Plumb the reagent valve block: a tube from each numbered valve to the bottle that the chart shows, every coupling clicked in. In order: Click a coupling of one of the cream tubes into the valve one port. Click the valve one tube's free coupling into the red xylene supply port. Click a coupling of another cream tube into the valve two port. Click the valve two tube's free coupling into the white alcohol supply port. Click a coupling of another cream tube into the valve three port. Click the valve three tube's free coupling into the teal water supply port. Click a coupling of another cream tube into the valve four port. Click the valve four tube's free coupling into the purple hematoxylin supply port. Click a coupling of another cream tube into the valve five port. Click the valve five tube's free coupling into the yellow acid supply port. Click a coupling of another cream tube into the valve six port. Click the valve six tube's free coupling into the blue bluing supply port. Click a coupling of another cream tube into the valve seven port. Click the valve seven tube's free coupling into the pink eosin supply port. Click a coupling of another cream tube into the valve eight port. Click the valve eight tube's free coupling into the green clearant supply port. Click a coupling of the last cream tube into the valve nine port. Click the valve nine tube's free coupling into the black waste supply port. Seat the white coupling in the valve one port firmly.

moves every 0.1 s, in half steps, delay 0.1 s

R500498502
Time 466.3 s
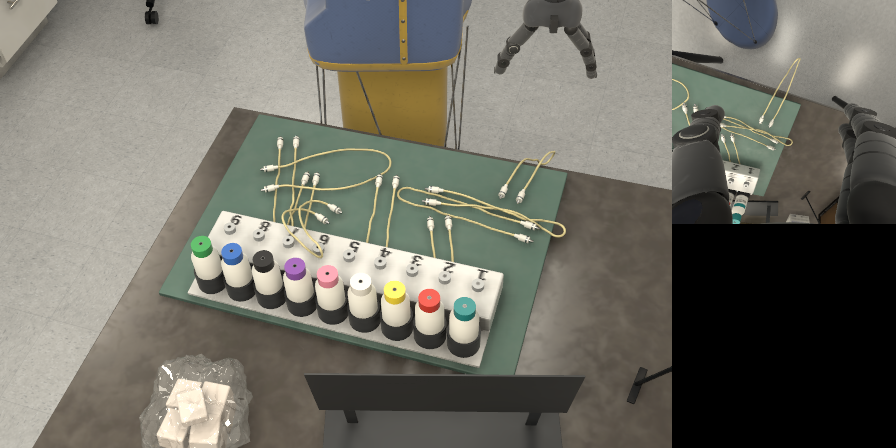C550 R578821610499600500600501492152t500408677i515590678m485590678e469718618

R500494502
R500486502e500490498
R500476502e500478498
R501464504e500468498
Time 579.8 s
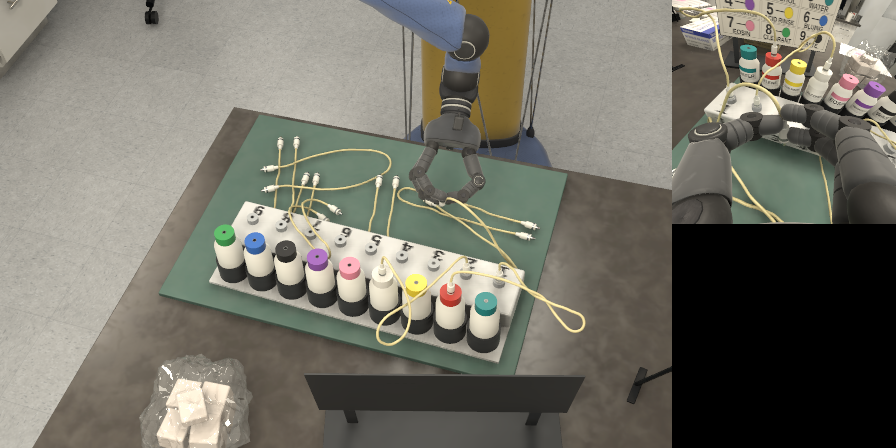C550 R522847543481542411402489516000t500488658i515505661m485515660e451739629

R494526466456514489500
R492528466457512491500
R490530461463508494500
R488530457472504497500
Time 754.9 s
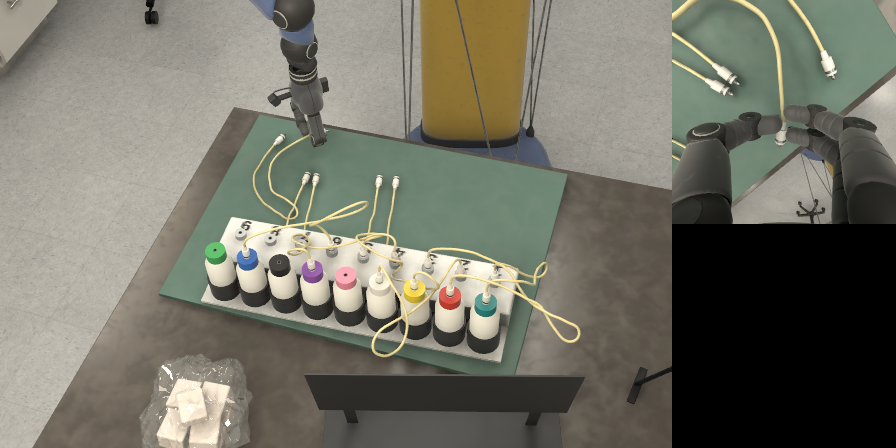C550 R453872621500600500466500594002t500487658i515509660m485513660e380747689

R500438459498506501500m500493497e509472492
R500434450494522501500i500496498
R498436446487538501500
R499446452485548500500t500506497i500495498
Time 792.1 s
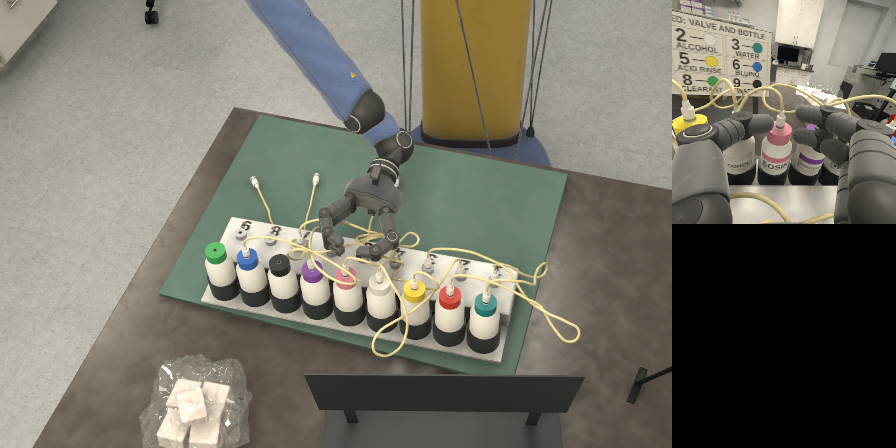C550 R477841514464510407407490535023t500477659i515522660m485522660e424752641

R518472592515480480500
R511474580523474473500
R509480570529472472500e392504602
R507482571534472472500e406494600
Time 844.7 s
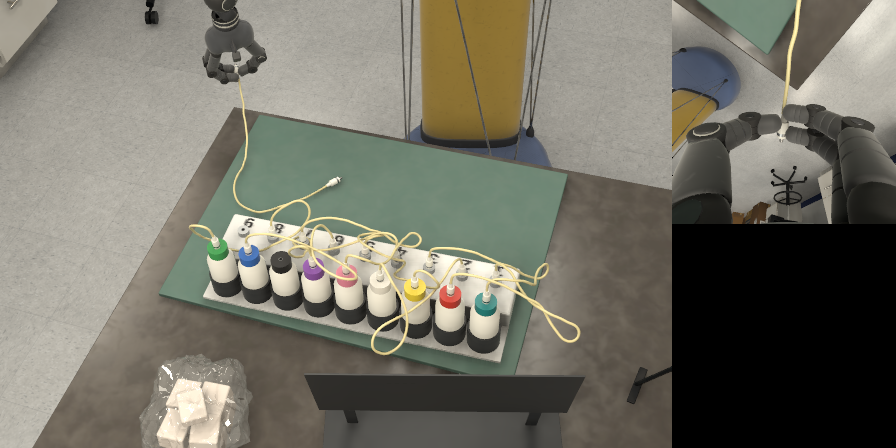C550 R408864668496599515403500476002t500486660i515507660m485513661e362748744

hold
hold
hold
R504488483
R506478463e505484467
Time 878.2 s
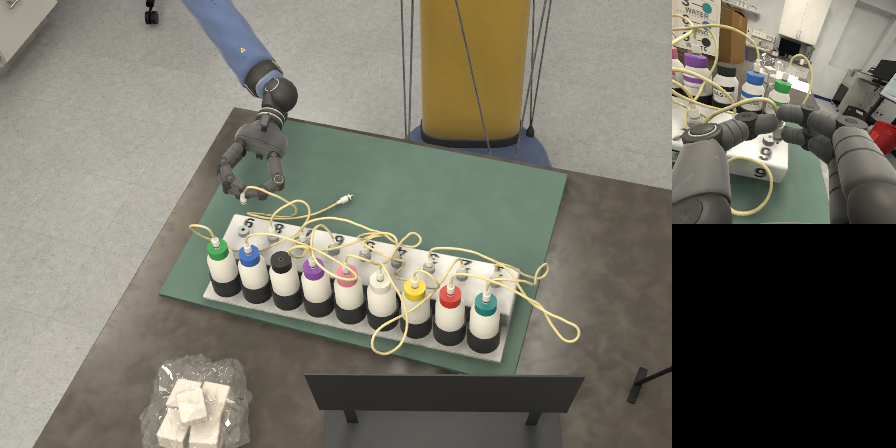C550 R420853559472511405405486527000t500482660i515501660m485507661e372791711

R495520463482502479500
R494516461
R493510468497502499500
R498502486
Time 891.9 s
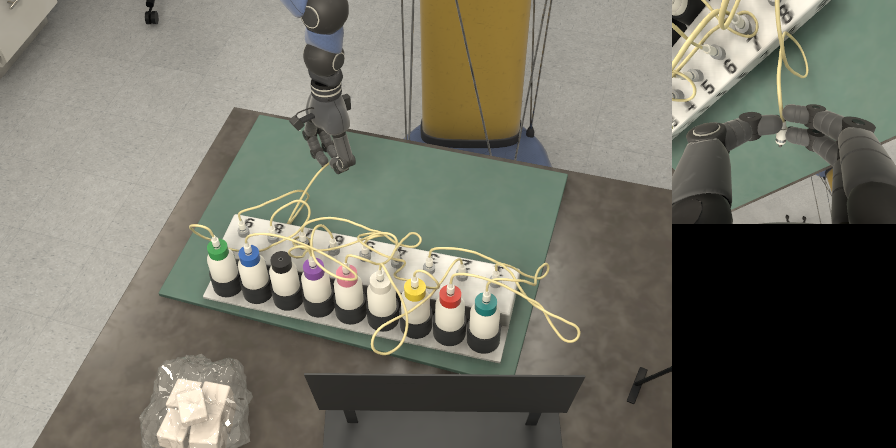C550 R466847576496599486444510583001t500487658i515507659m485513661e404724665

R491452469463478510500i500496498
R489458465462478508500t500508496i500495497m500491496
R488464462462478508500t500509495i500494496m500490495e457514547
R483470457460478509500t500510494i500493496m500489495e460522544
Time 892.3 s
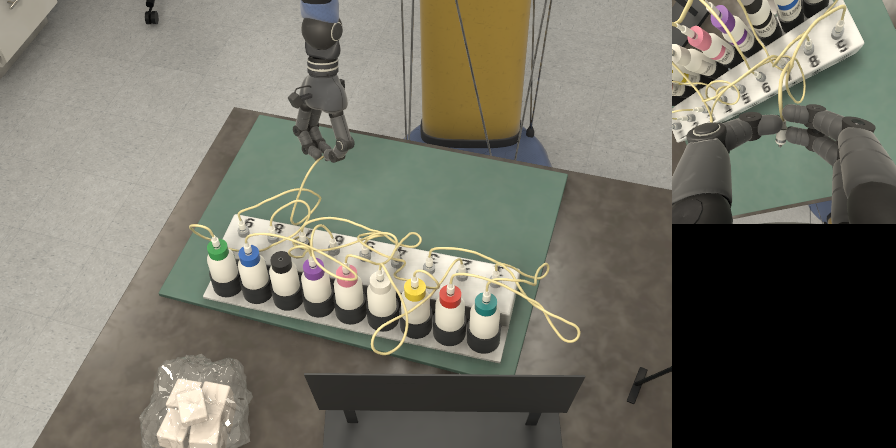C550 R464836568494591458430526567001t500487658i515507659m485513660e396722675

R484474453459480511500t500512493i500492495m500488494
R481482452460482513500t500513492i500491494m500487493
R479488448458484514500e458566534
R479492446458488518500e460580528
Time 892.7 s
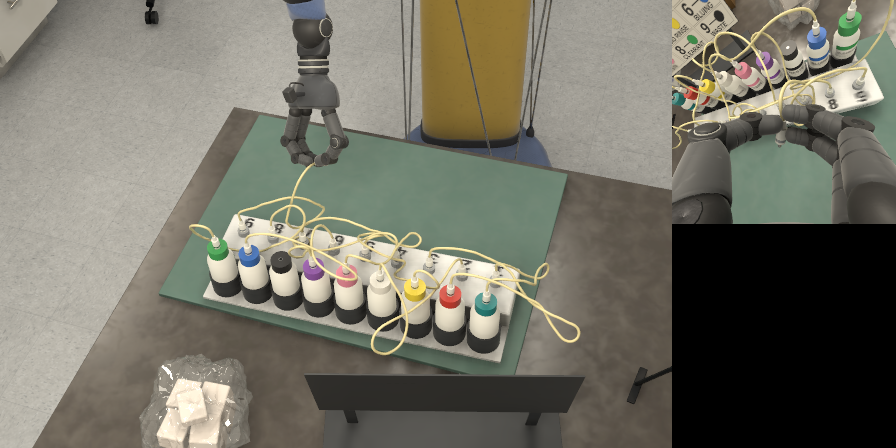C550 R460830557496575434419536546000t500488658i515507659m485512660e388726682

R477496447459492520500i500491495
R479502446460496524500
R482506449462498528500e495562489
R486508452463502531500
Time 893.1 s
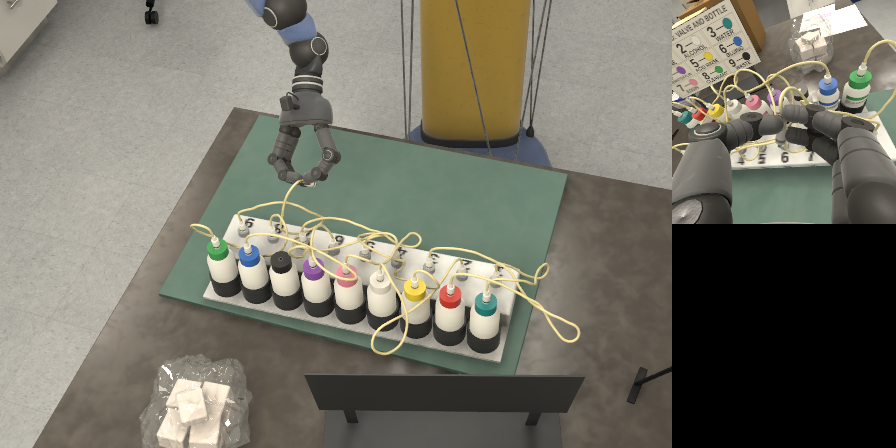C550 R455829543491552415411533530000t500488658i515506659m485512660e384739684

R483510455466506532500
R486514458469508535500
R487518460472512536500
R487518460474514535500
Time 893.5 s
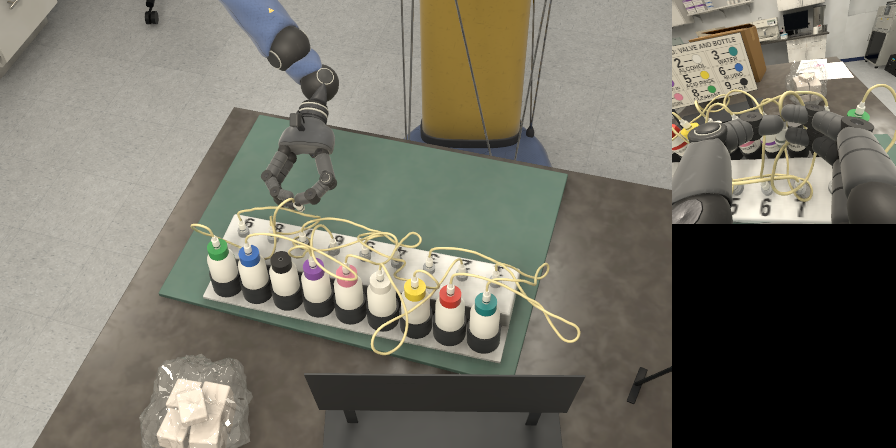C550 R451831532478528406405517527000t500488658i515506659m485512660e389746676

R487518460478514534500
R485518456482512530500
R483518451487510521500
R483516455492506512500e533538461
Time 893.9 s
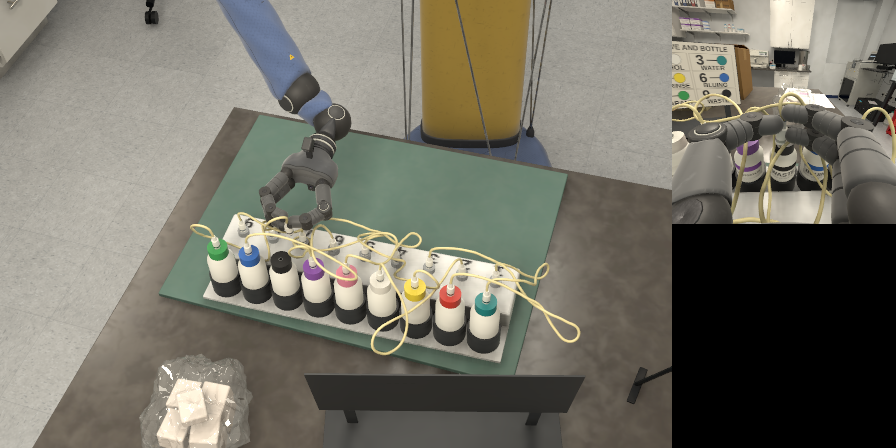C550 R446836521465505407406497535000t500488658i515506659m485512660e411744653

R485512465e507544486
R491506480e501528493
R501500493500500500500t500510494i500493496m500489495
Rt500506497i500496498m500492497
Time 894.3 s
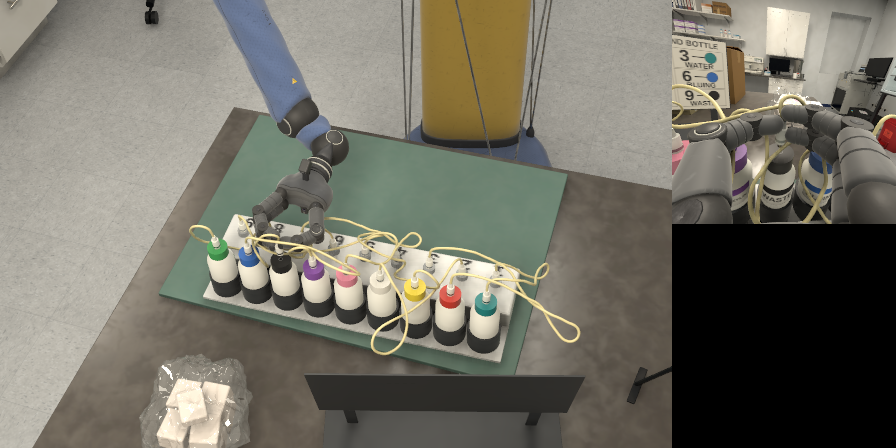C550 R442838515463502407407495537000t500488658i515506659m485512660e412748651

Ri500497498
R503496501t500506497
hold
R501496502
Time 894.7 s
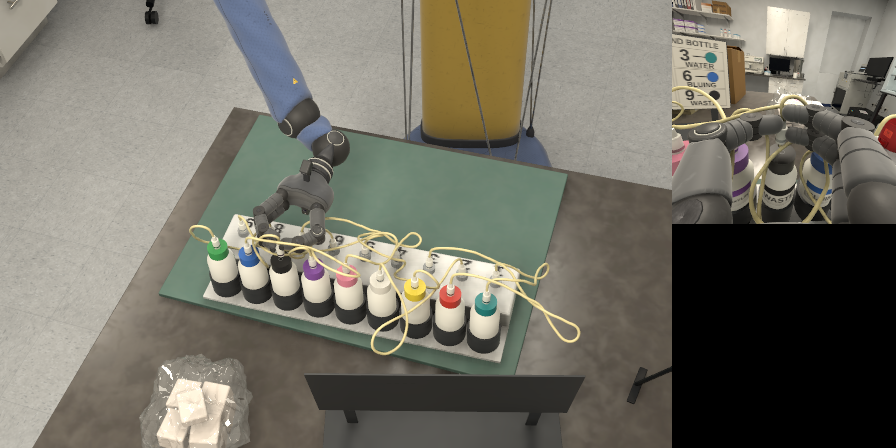C550 R443838514463502407407495537000t500487658i515507660m485513661e412748651

R499496507499500503500
R498496512500500504500
R497496512500500504500e496506502
R497496512500500504500e493516505
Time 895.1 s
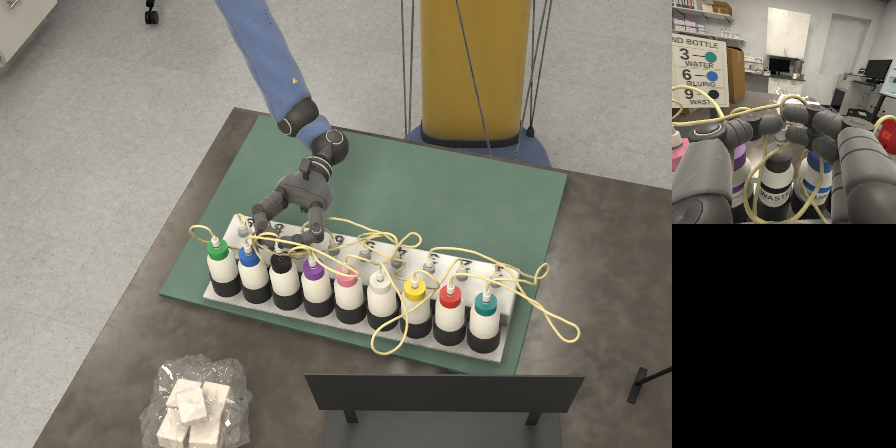C550 R442838516463501407407493537000t500487658i515507660m485512661e413747651

R498502510t500507496i500495497
R501508502t500506496
R505506491
R510500483
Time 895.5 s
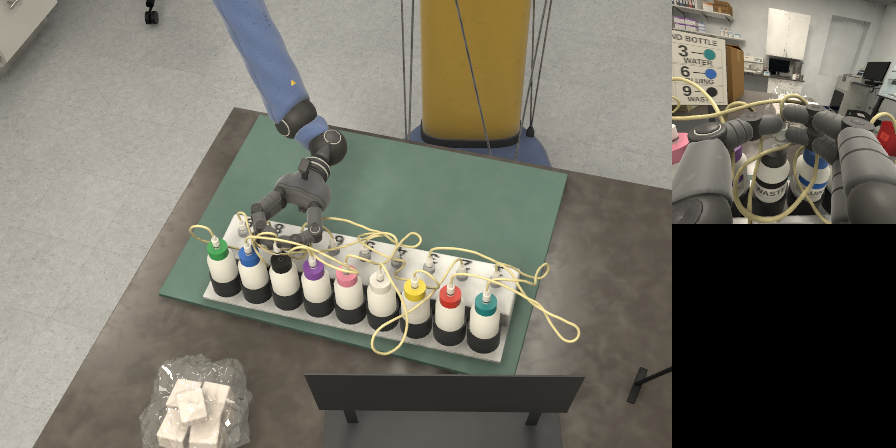C550 R442840516462501407408492537000t500487658i515507660m485512661e412749650

R511496480
R507496482
R504496489
R502496499
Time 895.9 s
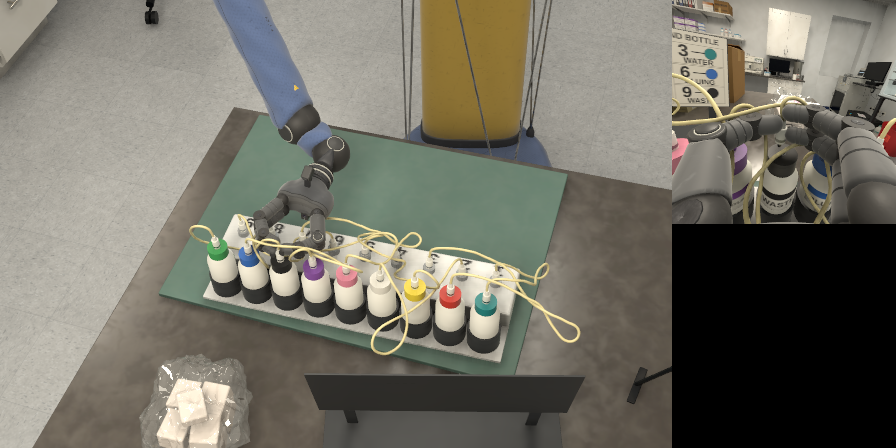C550 R443840512462501407408492537000t500487658i515507660m485512661e413751649

R500494509t500508496m500491496
R498494516t500509495i500494496m500490495
R497492514t500510494i500493496m500489494
R500492509t500512493i500492495m500488494
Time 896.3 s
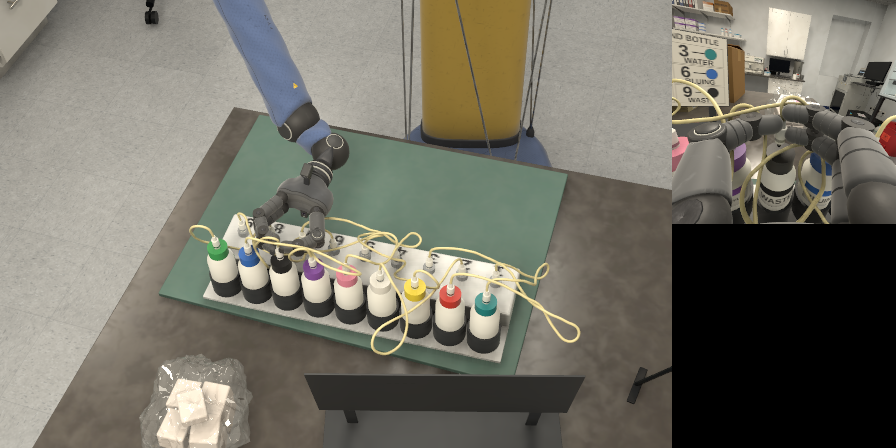C550 R443839514463501407408492537000t500487658i515507660m485512661e413750650

R501494506t500511494i500493496m500489494
Rt500507496i500496498m500492496
Rt500506497
hold
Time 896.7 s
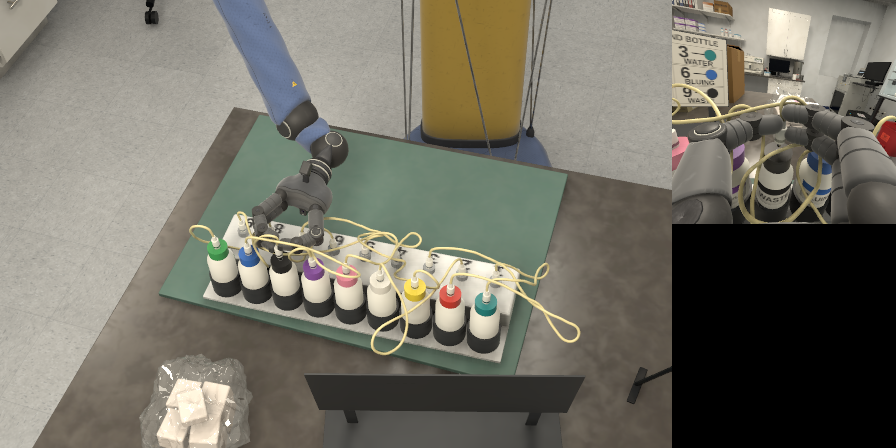C550 R442839515463501407408492537000t500487659i515507660m485512661e412749650

Rm500493496
R504496505501500502500
R506496508502500504500
R507496510502500504500
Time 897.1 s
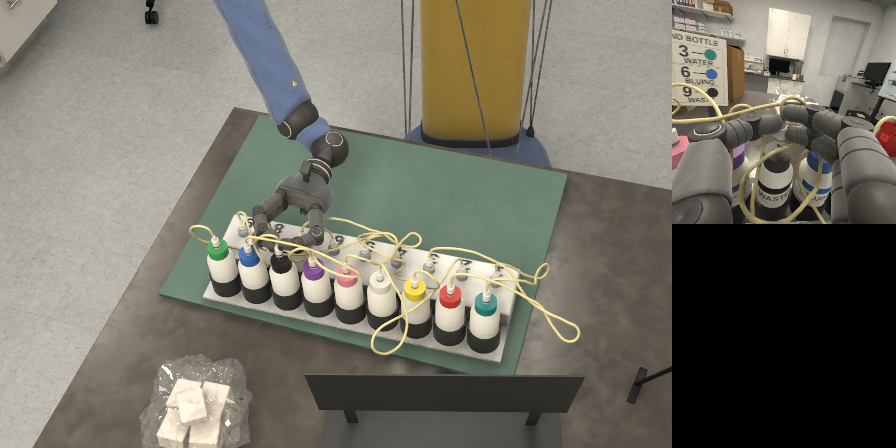C550 R442839515462501407408491537000t500487659i515507660m485512661e413748650

R505500507
R503506501
R498508496
R498508496
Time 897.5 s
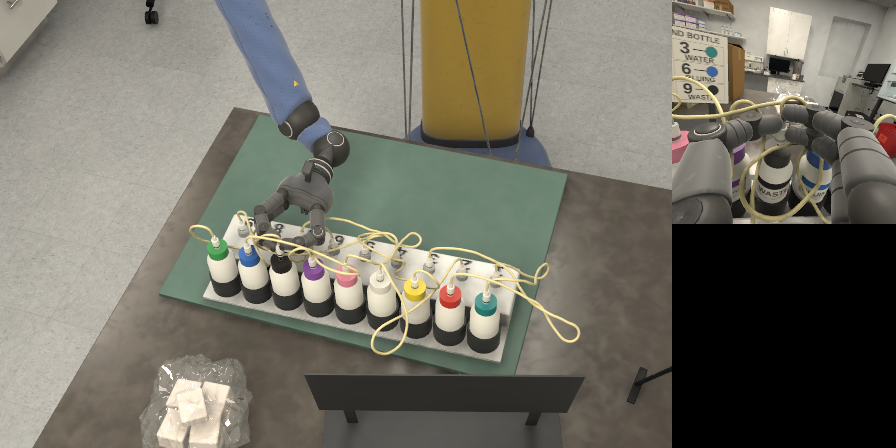C550 R443840516462501407408490537000t500487659i515507660m485512661e413749650

R502508499t500507496m500492496e496526500
R503512501502500499500t500509495i500494496m500491495e493528503
R500518500506500498500t500510494i500493496m500490495e482530510
R500524500508500499500t500511493i500492495m500489494
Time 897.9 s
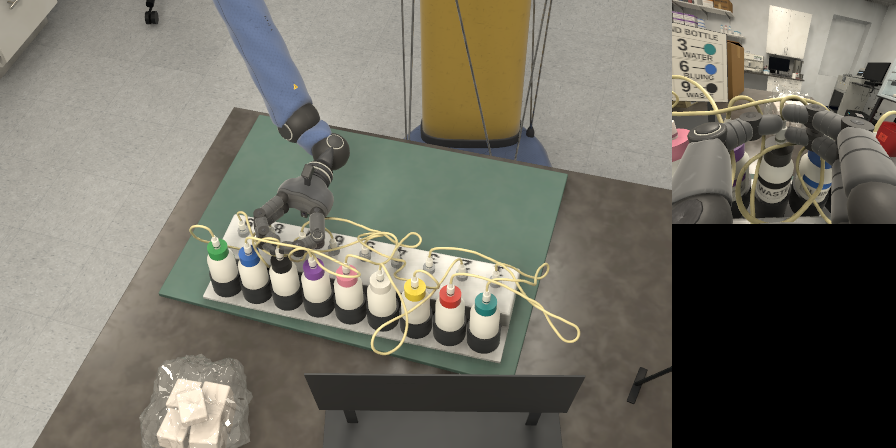C550 R443841515462502407408490537000t500487659i515507660m485512661e412751650

R499526503t500512492i500491494m500488493
R500526504t500514492i500490494m500486493
hold
R502518504t500513492
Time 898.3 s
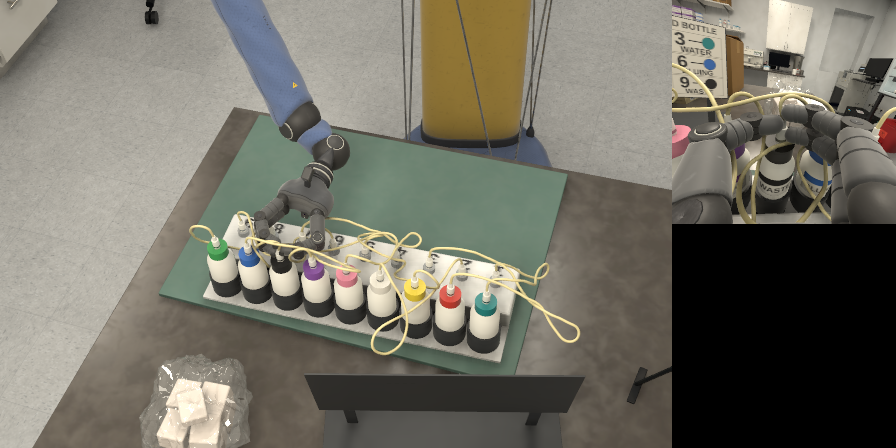C550 R443843515462505408408490537000t500488658i515506660m485512661e410754652

R500508504498498501500
R500502504
R502500504
hold
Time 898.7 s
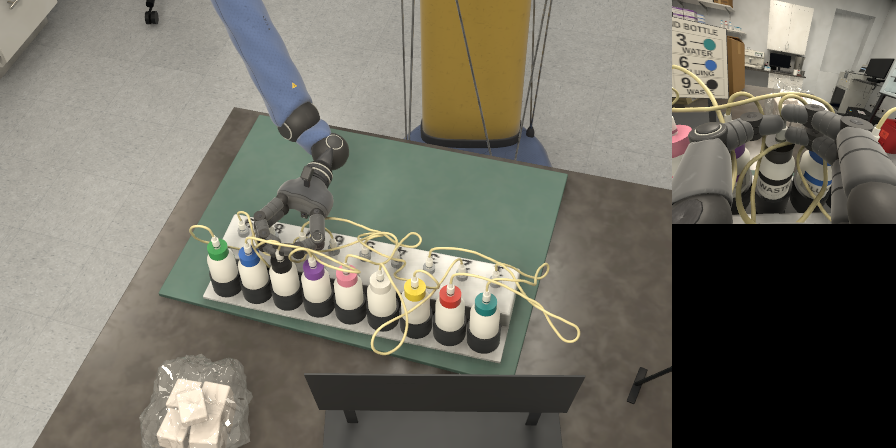C550 R443843515463504407408490537000t500488658i515506660m485512661e410753652

hold
Rt500512492i500492494m500487493
R501498502t500505496i500499497m500495496
Rt500494500i500510499m500505498
Rt500489502i500515501m500509500
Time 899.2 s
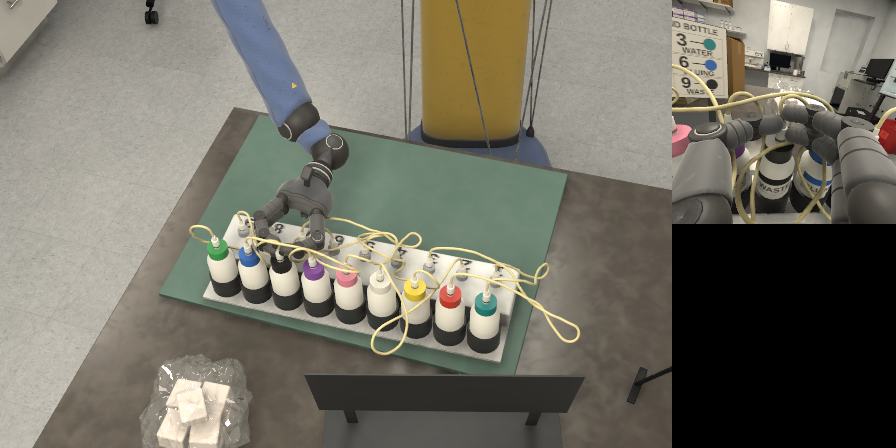C550 R442843515463504407408490537000t500487658i515508659m485512660e411753652

R502498504t500488502i500514501m500510500
Rt500491500i500508501m500510501
Rt500494499m500508501
Rt500497499
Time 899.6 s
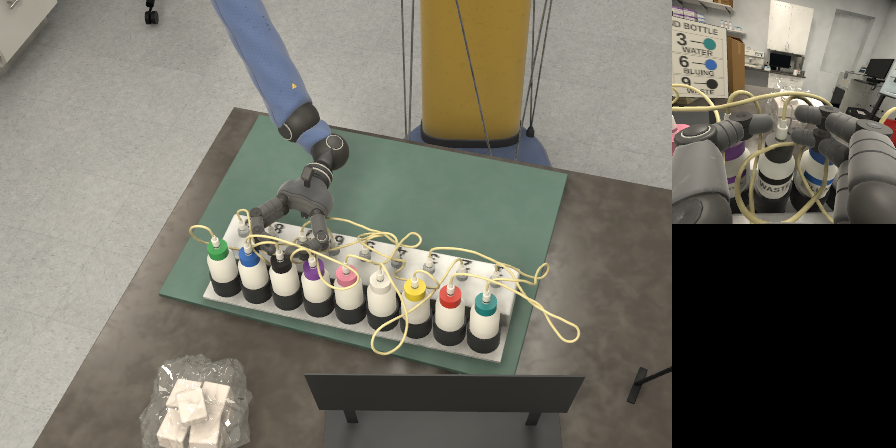C550 R443843515463504407408490537023t500475659i515522660m485521659e411752651

Rm500504501
Rt500500501
R503496503t500501500
R505496511t500502500m500502501
R509494520t500502500
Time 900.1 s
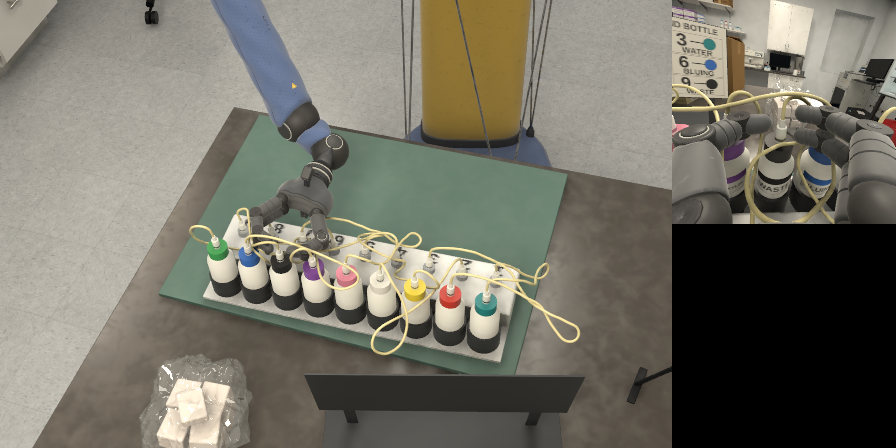C550 R442843515463504407408490537026t500474659i515522660m485524660e411752651

R514492533t500502500m500500501
R518490540t500497500i500504500m500504500e499492503
R521490543m500504500e493502505
R518488542t500494500i500505500m500506500e489510509
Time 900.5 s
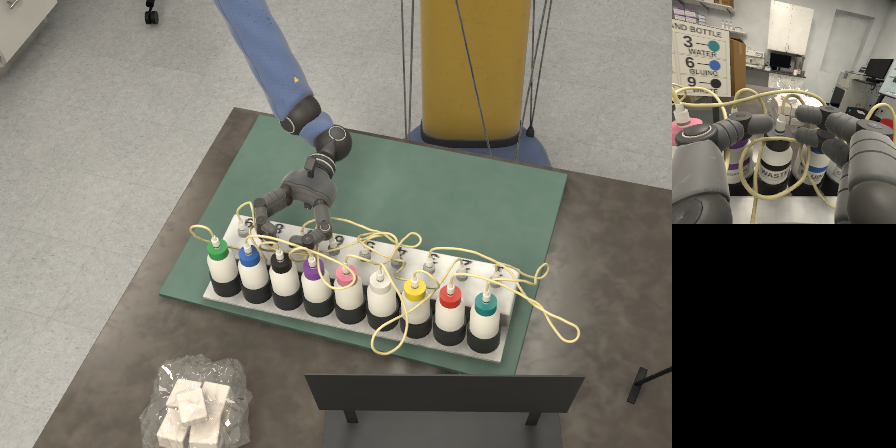C550 R445841522463504407407490537028t500475658i515524660m485526661e410748652

R516488537500502500500t500487501i500511501m500513501e489512509
R515488530t500482509i500518514m500524514
R513492516500500500500t500467518i500518515m500517515
R509496505t500462515i500521513m500518512
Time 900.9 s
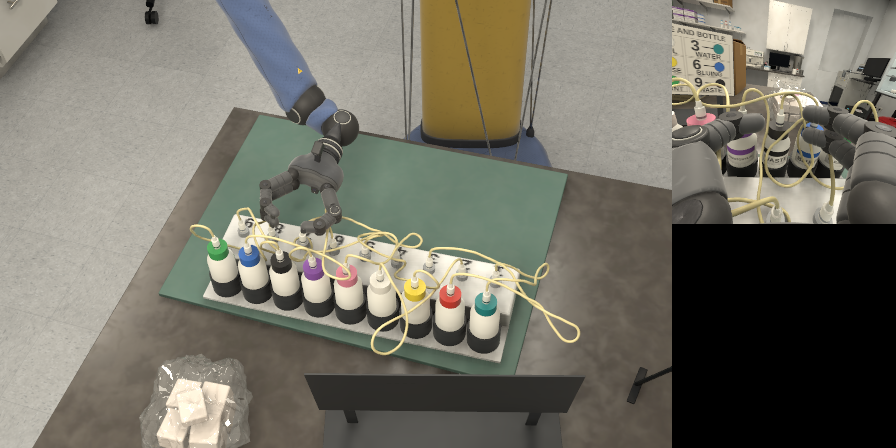C550 R448840530462505408408490537061t500458664i515539669m485545669e409747653

Rt500461506i500522506m500517505
Rt500473499i500522503m500520503
R502496504t500486497i500516501m500514501
Rt500498498
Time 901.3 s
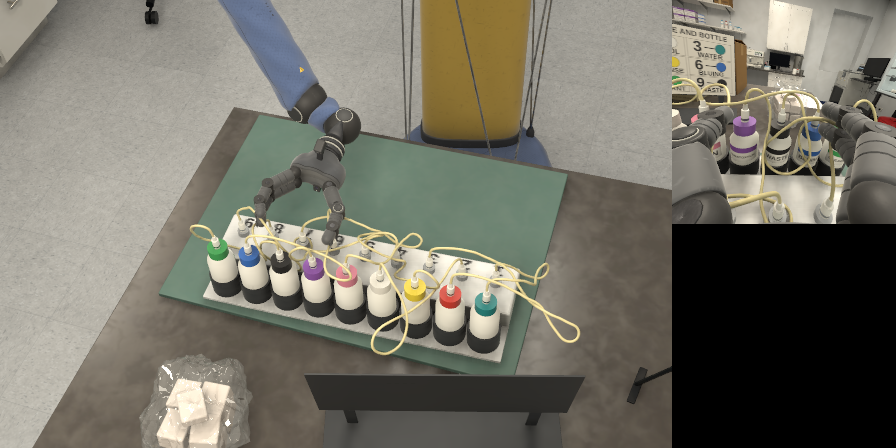C550 R448840529462505408408490537129t500414675i515565678m485566678e409747653

Rt500504500
Rt500507501m500502500
R505496507t500508501
R510494522504500498500t500508501
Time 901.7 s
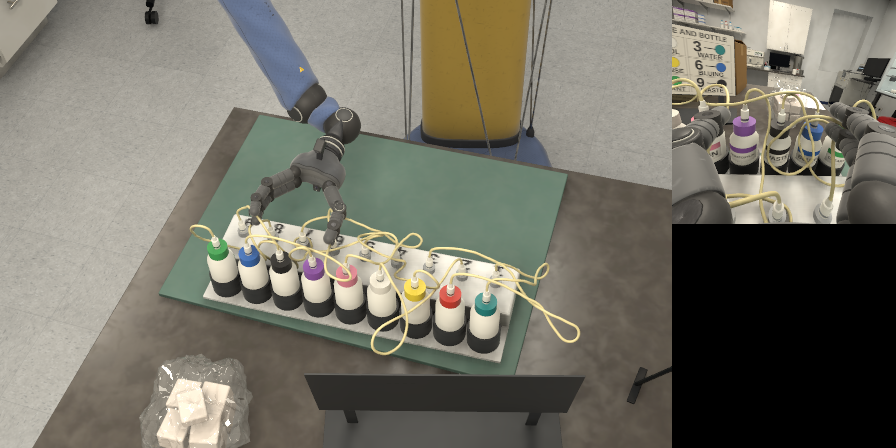C550 R449840530462505408408490537129t500418675i515570678m485570678e409747653

R518490540506500499500t500508501
R522486560507500497500t500507501
R526484574509500496500
R518482592511500495500t500503500
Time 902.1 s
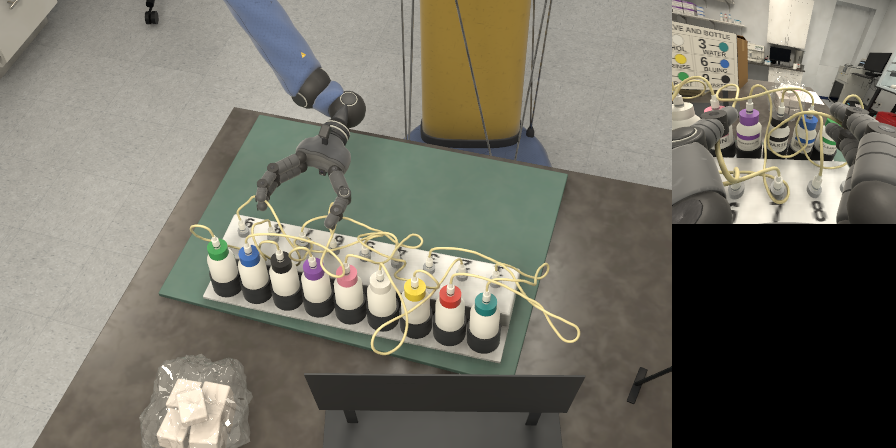C550 R452838542462512408408490537120t500428676i515570678m485571678e404744659

R511478604513500494500e444478566
R491478611514500496500
R474480610514500496500t500499500e415496605
R458486603513500494500e400524626
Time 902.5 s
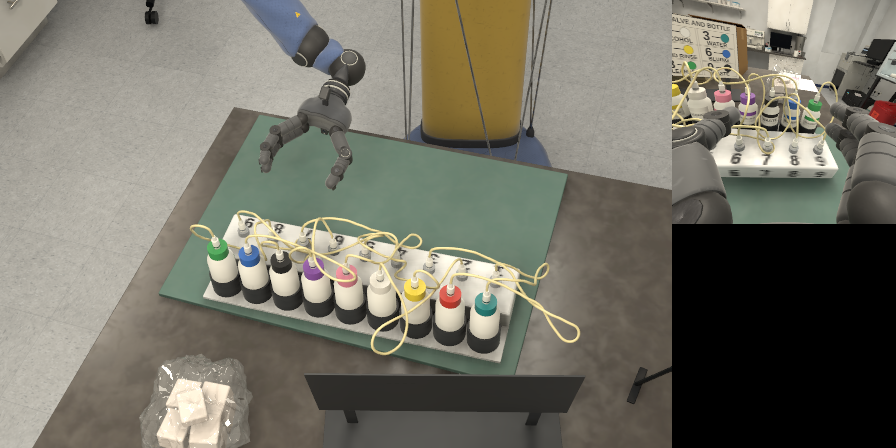C550 R452834562463521410407490536118t500430676i515570678m485571678e396737669

R447488593513500494500e400536642
R442492582511500495500e410546644
R443494575509500496500t500499500e425548639
R443498570509500496500e438540638
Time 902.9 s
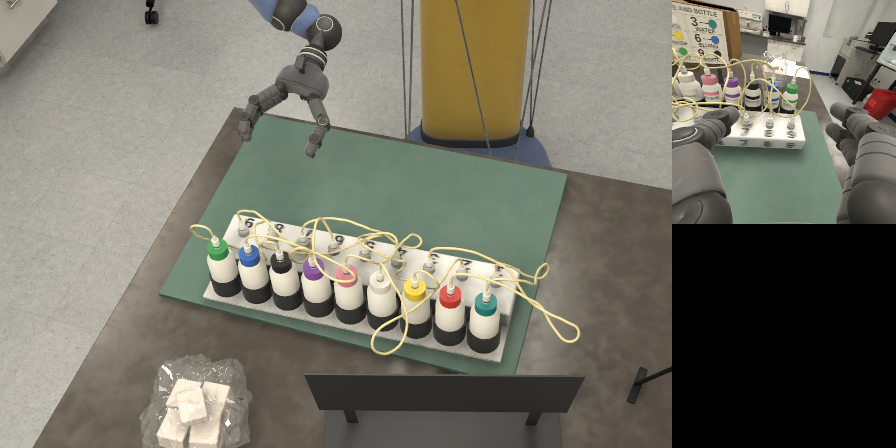C550 R440833582464530412407490535119t500429676i515570678m485571678e377741696

R442496567507500497500e448534636
R439496566507500497500
R442500562509500496500e462554648
R447500554509500496500e473564638
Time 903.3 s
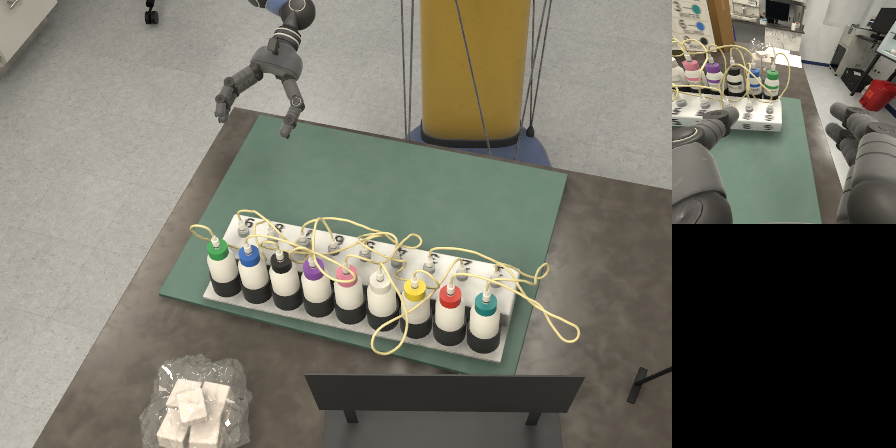C550 R427833596465537414407491534120t500428676i515570678m485571678e365750727

R456502543507500497500e483556612
R464500533506500498500e489538585
R482498519e494524553
R495498509e500510524
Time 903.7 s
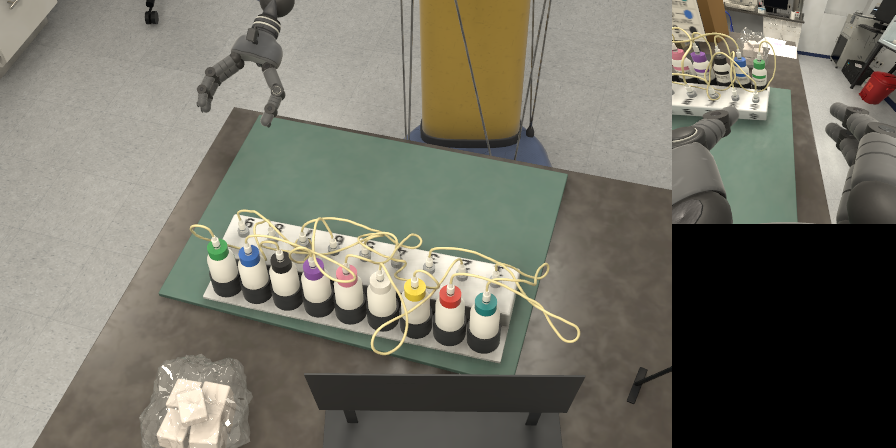C550 R417834605466542416406491534120t500428676i515570678m485571678e360761752

Re498504510
hold
hold
hold
hold
